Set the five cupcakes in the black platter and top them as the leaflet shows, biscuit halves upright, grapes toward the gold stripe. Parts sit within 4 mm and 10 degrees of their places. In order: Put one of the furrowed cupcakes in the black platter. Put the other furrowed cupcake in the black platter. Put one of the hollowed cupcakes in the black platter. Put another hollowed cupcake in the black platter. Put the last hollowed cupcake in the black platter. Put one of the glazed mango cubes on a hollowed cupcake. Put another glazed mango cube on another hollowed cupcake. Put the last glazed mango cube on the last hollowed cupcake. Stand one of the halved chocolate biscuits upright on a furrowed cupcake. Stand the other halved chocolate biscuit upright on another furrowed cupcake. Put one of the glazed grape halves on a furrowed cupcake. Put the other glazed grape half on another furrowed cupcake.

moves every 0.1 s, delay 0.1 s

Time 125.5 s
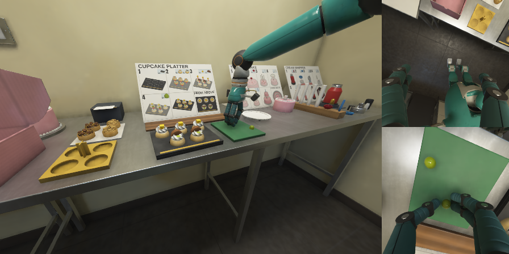C524 R543550378500600500426500433017t500483645i512516647m488516647e585464323 L409455245501600499578500563126t500575645i512426647m488426647e386431184 E461524

Rt500505500i500495500m500495500
Rt500501500i500498500m500499500
Rt500503498i500499499m500497498
Rt500504498i500498499m500496498
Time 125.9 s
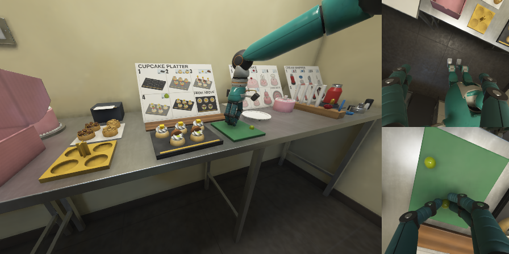C524 R543550378500600500426500433010t500485646i512512646m488514647e585464323 L409455245501600499578500563126t500575645i512426647m488426647e386431184 E461524

Rt500505498i500497499m500495498
hold
hold
R497489498
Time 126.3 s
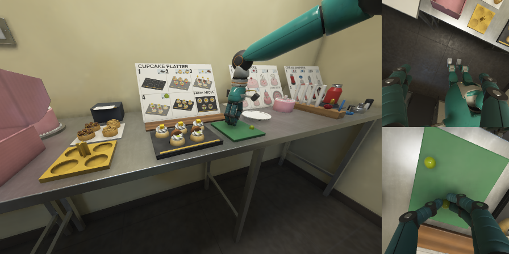C524 R543550378500600500426500433008t500487645i512509645m488514646e585464323 L409455245501600499578500563126t500575645i512426647m488426647e386431184 E461524

R492477494e502486498
R482471487
R473473479500499500500
R466477475
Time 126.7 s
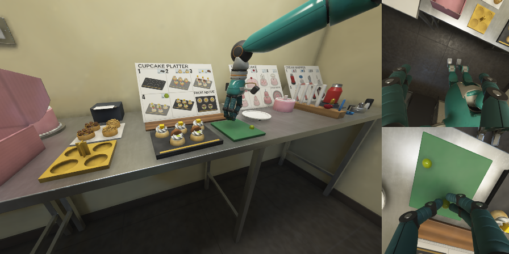C524 R536539373500600501426501432008t500487645i512509645m488514646e586458323 L409454245501600499578500563126t500575645i512426647m488426647e386431185 E461524

R463483473
R461488471499499500500
R460491470
R460494470e481499507
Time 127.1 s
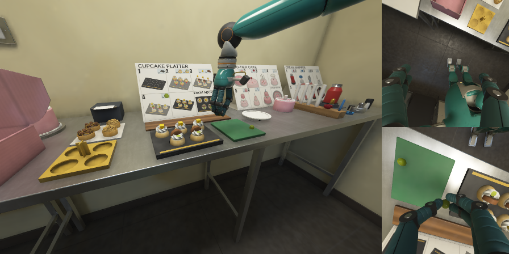C524 R521534362500600501427500432008t500487645i512509645m488514646e582457324 L409454245501600499578500563126t500575645i512426647m488426647e386431185 E461524

R460496470500499500500e477499508
R460498470e475501508
R460502469499499500500
R460502471
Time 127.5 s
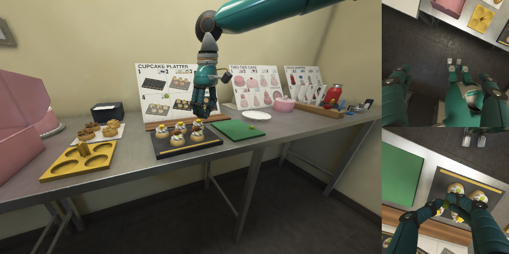C524 R504533350500600501428501431008t500487645i512509645m488514646e571458328 L409455245501600499578500563126t500575645i512426647m488426647e386431184 E461524

R463505472
R470506477
R477507483
R488505491
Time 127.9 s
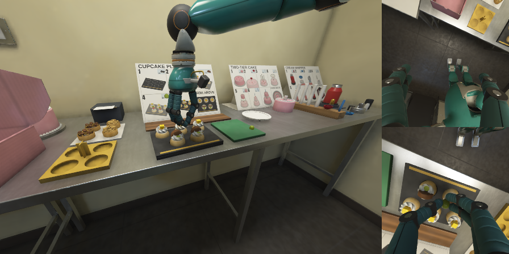C524 R489535339500600500428500431008t500487645i512509645m488514646e560461330 L409455245501600499578500563126t500575645i512426647m488426647e386431184 E461524

R496502497500499501500
hold
hold
hold
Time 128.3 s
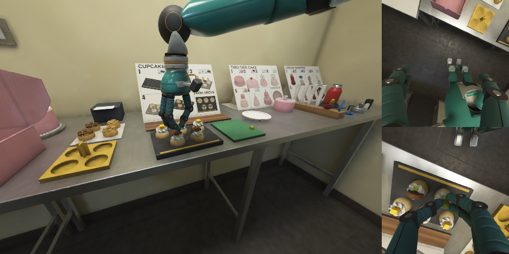C524 R487536337499600500428500430008t500487645i512509645m488514646e559462331 L409455245501600499578500563126t500575645i512426647m488426647e386431184 E461524

R501504501
R502509501499500499500
R501511500
R501511499e497501501
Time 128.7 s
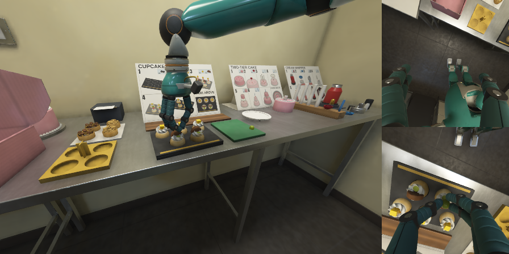C524 R487539338500600499428500430008t500487645i512509645m488514646e559463331 L409455245501600499578500563126t500575645i512426647m488426647e386431184 E461524

R501509500
R500506500
hold
R500501500
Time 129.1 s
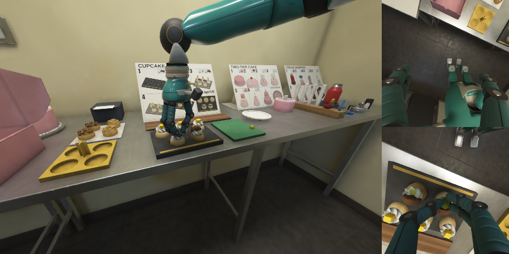C524 R487541338500600499428500430008t500487645i512509645m488514646e558463331 L409454245501600500578500563126t500575645i512426647m488426647e386431184 E461524

hold
hold
Rt500502499m500496499
Rt500501500m500499500
Rt500499500i500501500m500501500
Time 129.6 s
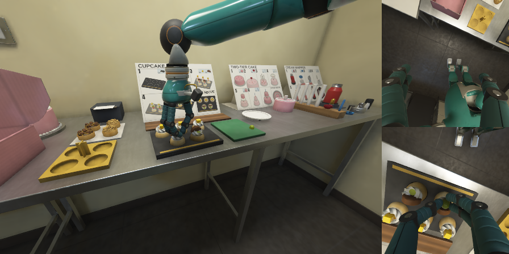C524 R487542338500600499428500430008t500487645i512509645m488514647e558463331 L409454245501600499578500563126t500575645i512426647m488426647e386431184 E461524

Rt500498500i500503500m500502500
Rt500496500i500504500m500503500
Rt500496500i500505500m500504500
Rt500495500i500508501m500504500
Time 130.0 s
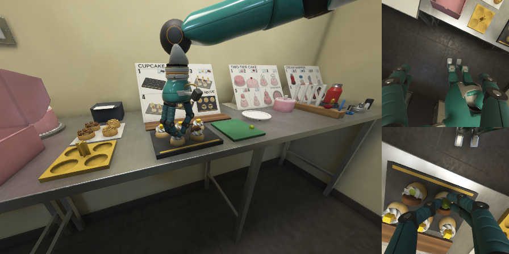C524 R487542338500600499428500430014t500484645i512512645m488517647e558463331 L409454245501600499578500563126t500575645i512426647m488426647e386431185 E461524

hold
Ri500505501
hold
hold
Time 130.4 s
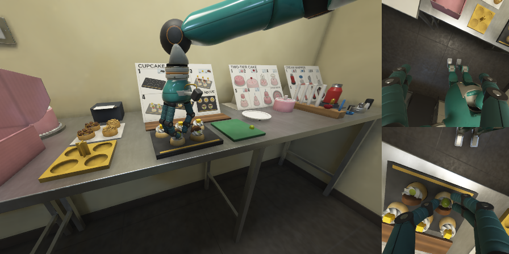C524 R487542338500600499428500430023t500480645i512519646m488520647e558463331 L409454245501600499578500563126t500575645i512426647m488426647e386431185 E461524

R500499500i500501500
hold
hold
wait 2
R506490503500501500500t500495500i500505500m500505500
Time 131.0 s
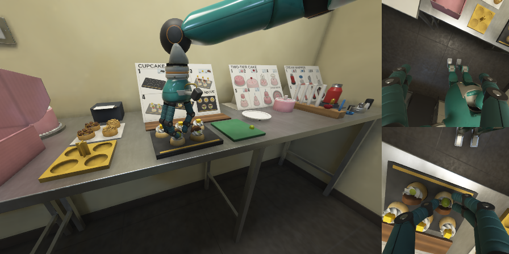C524 R487541338500600499428500430023t500479645i512520646m488520647e558463331 L409454245501600499578500563126t500575645i512426647m488426647e386431185 E461524

R514482506500504500500
R529483512501508500500
R542491518500512499500
R549496521500515500500
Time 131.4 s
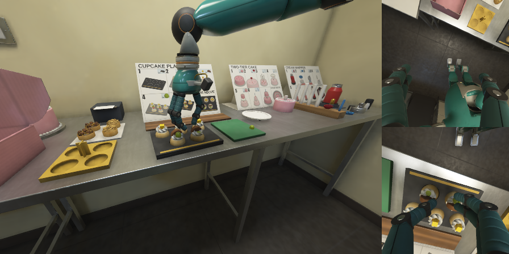C524 R499535342501600500421500439033t500475645i512524647m488525647e570459329 L409454245501600500578500563126t500575645i512426647m488426647e386431185 E461524

R549498522500517500500
R550500521500517500500
R550502521500517500500
R550504521500518500500
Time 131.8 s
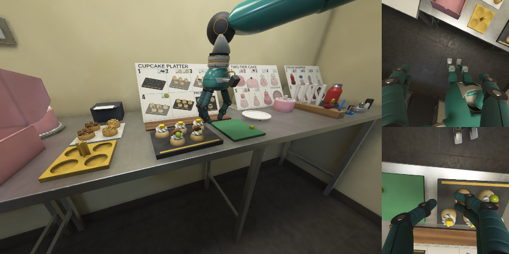C524 R523535352500600500407500463033t500475645i512525647m488525647e586456322 L409454245501600499578500563126t500575645i512426647m488426647e386431184 E461524

R549505521500518499500
R549507521500518499500
R549508521500517500500
R548511521500516500500
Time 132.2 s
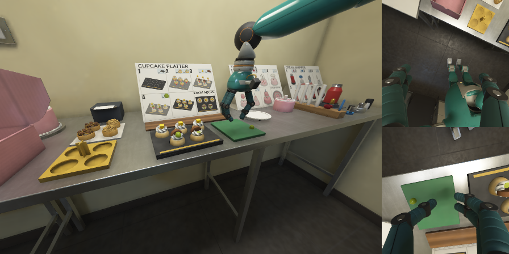C524 R542538360500600500401500486033t500475645i512525647m488525647e596453316 L409454245501600499578500563126t500575645i512426647m488426647e386431184 E461524

R545514520500514500500
R536516516500511500500
R526515511500508500500e502500499
R514509506501505499500e500500500
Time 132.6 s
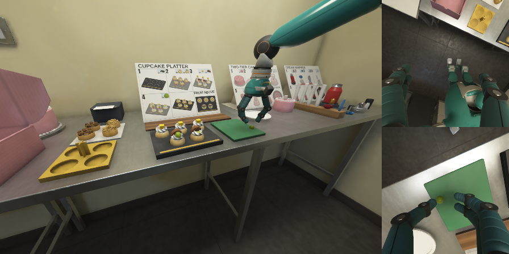C524 R559545367500600500400500504033t500475645i512525647m488525647e599454313 L409455245501600500578500563126t500575645i512426647m488426647e386432184 E461524

Re499499499
R501503499
hold
hold
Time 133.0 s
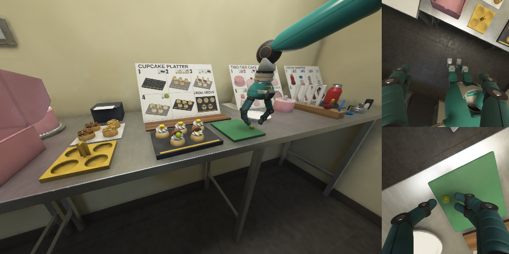C524 R560545367501600500400501505033t500475645i512525647m488525647e599454313 L409455245501600499578500563126t500575645i512426647m488426647e386431184 E461524

hold
R499506500
R499511500499500501500
R500512500
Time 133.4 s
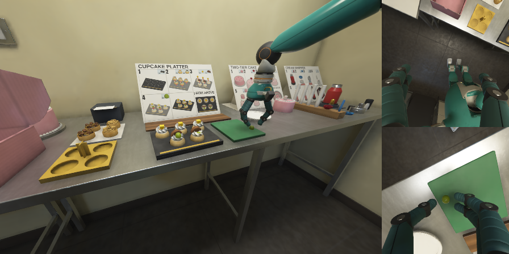C524 R559548367500600500400500505033t500475645i512525647m488525647e599455314 L409455245501600499578500563126t500575645i512426647m488426647e386431184 E461524

R500509501
R500505500
hold
R500500500
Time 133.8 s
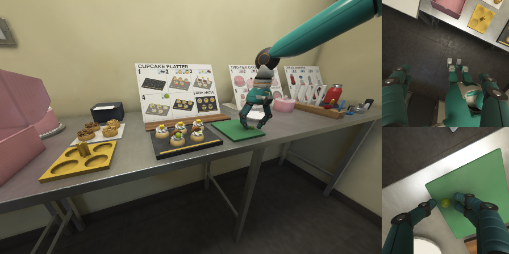C524 R560550367500600500400500505033t500475645i512525647m488525647e598456315 L409455245501600499578500563126t500575645i512426647m488426647e386431184 E461524

hold
Rt500503500i500496500m500495500
Rt500504500i500495500m500494500
Rt500504500i500495500m500494500
Rt500504500i500495500m500494499
Rt500504500i500495500m500494499
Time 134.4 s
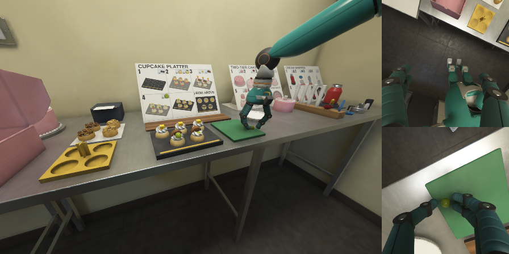C524 R560550367500600500400500505024t500479645i512520647m488519647e598456315 L409455245501600499578500563126t500575645i512426647m488426647e386431184 E461524

Rt500504500i500495500m500495500
Rt500504500i500495500m500496500
Rt500504500i500495500m500496500
Rt500504500i500495500m500496500
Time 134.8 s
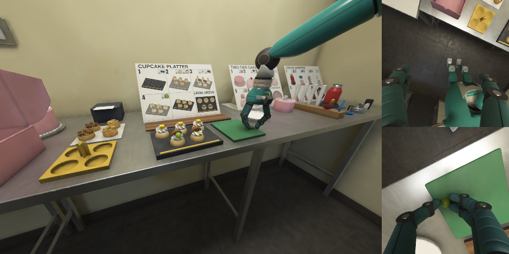C524 R560550367500600500400500505012t500484645i512513647m488513646e598456315 L409455245501600499578500563126t500575645i512426647m488426647e386431184 E461524

Rt500504500
Rt500501499i500499499m500499499
Rt500503498i500498498m500497498
Ri500499499m500496498
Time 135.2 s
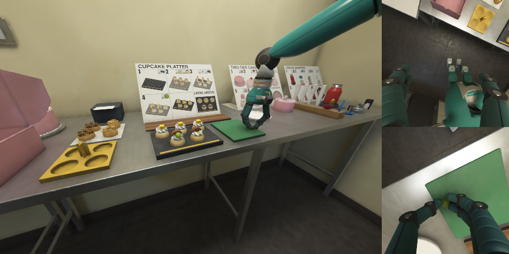C524 R560550367500600500400500505009t500485645i512510646m488512647e598456315 L409455245501600499578500563126t500575645i512426647m488426647e386431184 E461524

Rt500504499i500498500m500495499
hold
hold
hold
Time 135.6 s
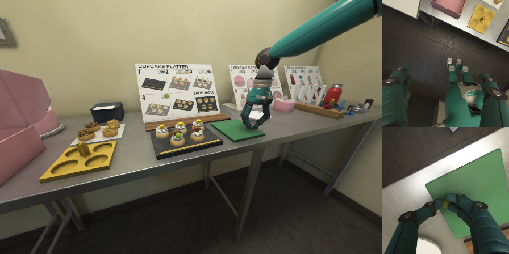C524 R560550367500600500400500505007t500486645i512508646m488512647e598456315 L409455245501600499578500563126t500575645i512426647m488426647e386431184 E461524

R496488498500497500500
R489475496500494500500i500499500m500495498
R477470491500490500500
R465472485500485500500
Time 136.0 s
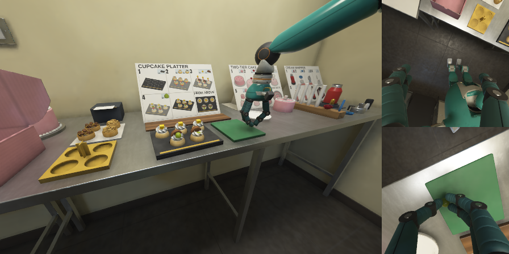C524 R556543366500600500400500499006t500486645i512508646m488512647e599453314 L409455245501600499578500563126t500575645i512426647m488426647e386431184 E461524

R458478482500482500500t500504499
R456484482500482500500
R456490482500482500500
R455493481500482500500e480502513
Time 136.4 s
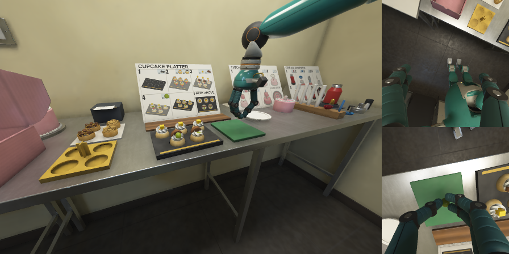C524 R536534358500600500405500470006t500487645i512507646m488511647e594454317 L409455245501600499578500563126t500575645i512426647m488426647e386431184 E461524

R455496481500482500500e476501514
R454498481500482500500e473505515
R454501481500482500500
R455505481500483500500
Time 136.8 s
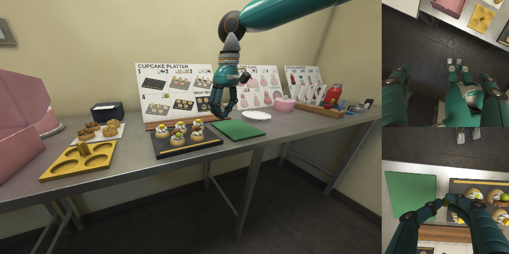C524 R518533351500600500414500448006t500487645i512507646m488511647e582455324 L409454245501600499578500563126t500575645i512426647m488426647e386431184 E461524

R462507484500487500500
R471508488500491500500
R484506493500495501500
R495502498500498501500
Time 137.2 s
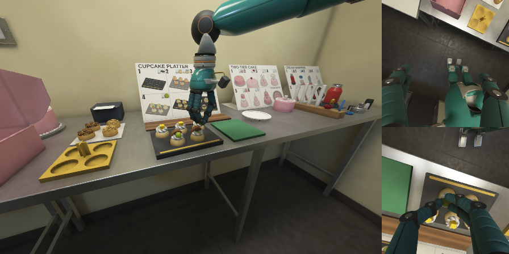C524 R503536345500600500425500434006t500487645i512507646m488512647e573459328 L409455245501600499578500563126t500575645i512426647m488426647e386431184 E461524

hold
hold
hold
R501505500
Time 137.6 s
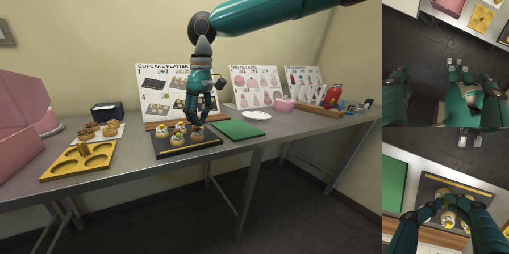C524 R503536345500600500426500433006t500487645i512507646m488512647e573459328 L409454245501600499578500563126t500575645i512426647m488426647e386431184 E461524

R502509500500501500500
R501511500
R500510501
R500508500
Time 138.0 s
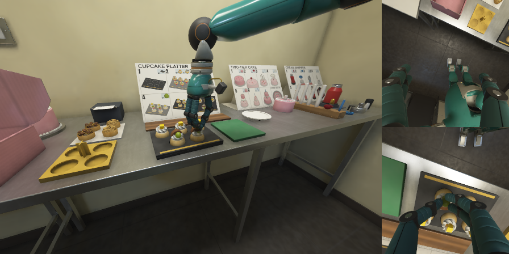C524 R503540345500600500425500434006t500487645i512507646m488512647e573461328 L409454245501600499578500563126t500575645i512426647m488426647e386431184 E461524

R500506500
hold
R500501500
hold
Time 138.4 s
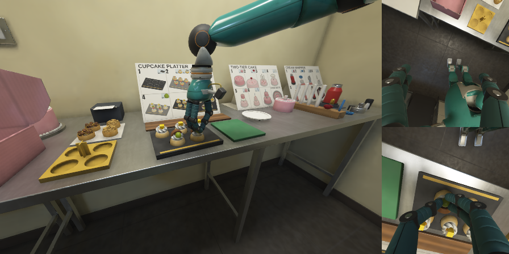C524 R503542345500600500425500434006t500487645i512507646m488512647e572462328 L409454245501600499578500563126t500575645i512426647m488426647e386431184 E461524

hold
Rt500502499m500497499
Rt500501500m500499500
Rt500498500i500502500m500502500
Rt500497500i500503500m500503500
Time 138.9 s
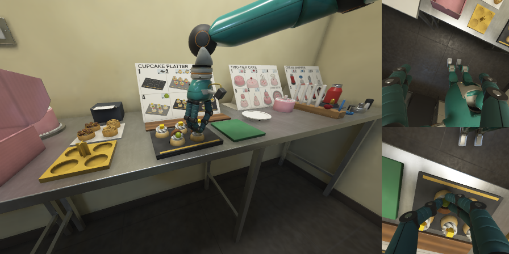C524 R503542345500600500425500434007t500486645i512507646m488513647e573462328 L409454245501600499578500563126t500575645i512426647m488426647e386431184 E461524

Rt500496500i500505500m500504500
Rt500494500i500510501m500507500
Ri500509501
Ri500507501
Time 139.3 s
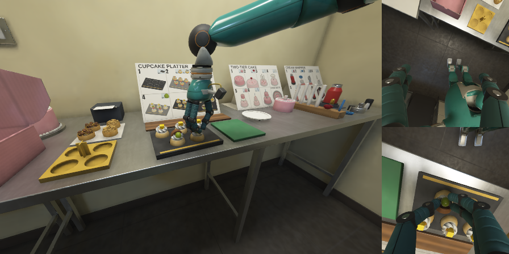C524 R503542345500600500425500434022t500480645i512517646m488519647e573462328 L409454245501600499578500563126t500575645i512426647m488426647e386431184 E461524

hold
Ri500502500
hold
R500499500
hold
R500499500
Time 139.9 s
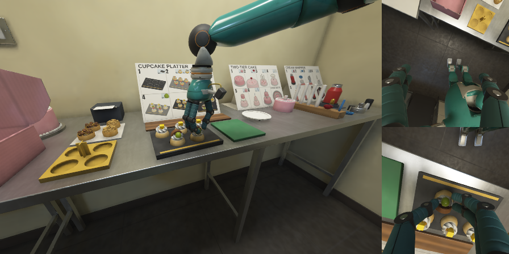C524 R503542345500600500425500434024t500479645i512520647m488520647e573461328 L409454245501600499578500563126t500575645i512426647m488426647e386431184 E461524

hold
R500500500500500499500
hold
R500500500
hold
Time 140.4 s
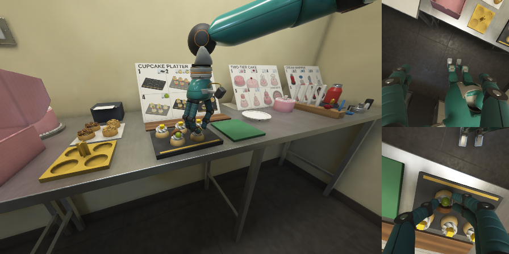C524 R503541345501600500425501434024t500479645i512520647m488520647e572461328 L409454245501600499578500563126t500575645i512426647m488426647e386431184 E461524

R500493500499500500500t500491500i500509500m500508500
R500482500498500499500t500484500i500516500m500516500
R500469498497500497500e497486499
R501460495494500494500e492483500
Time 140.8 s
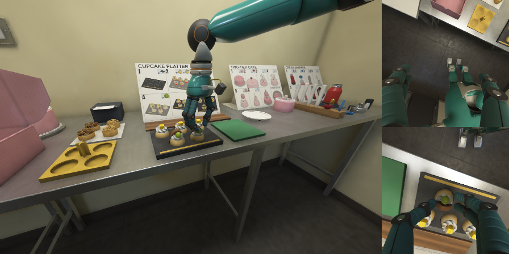C524 R503536345502600498425500434045t500468645i512530647m488530647e572458328 L409454245501600499578500563126t500575645i512426647m488426647e386431184 E461524

R501456491491500492500e490483500
R502458485490500491500
R503467481491500492500
R505484477493500494500
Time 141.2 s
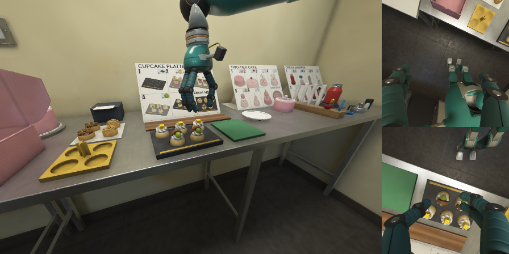C524 R504518339512598486425500434056t500463645i512536647m488536647e568452328 L409454245501600499578500563126t500575645i512426647m488426647e386431184 E461524

R504495482495500496500
R502499491
hold
hold
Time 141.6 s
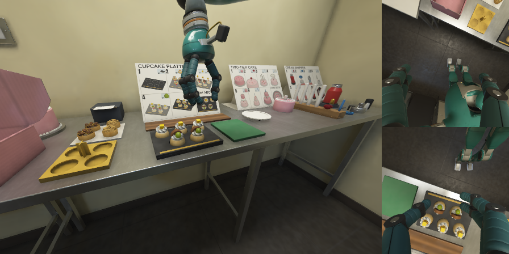C524 R505515333517597480425499434056t500463645i512536647m488536647e568452328 L409455245501600499578500563126t500575645i512426647m488426647e386431184 E461524

hold
hold
hold
hold
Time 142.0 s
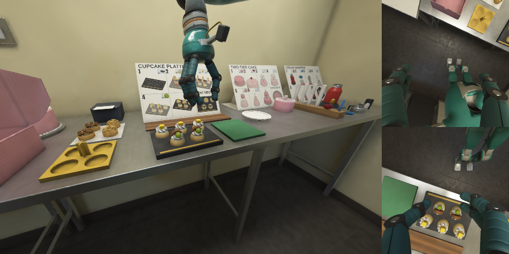C524 R505515333517597480425499434056t500463645i512536647m488536647e568452328 L409454245501600499578500563126t500575645i512426647m488426647e386431184 E461524

hold
hold
hold
hold
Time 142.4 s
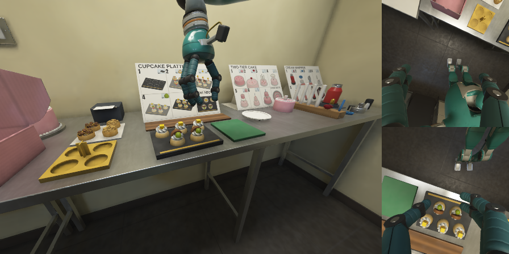C524 R505515333517597480425499434056t500463645i512536647m488536647e568452328 L409454245501600499578500563126t500575645i512426647m488426647e386431184 E461524

done
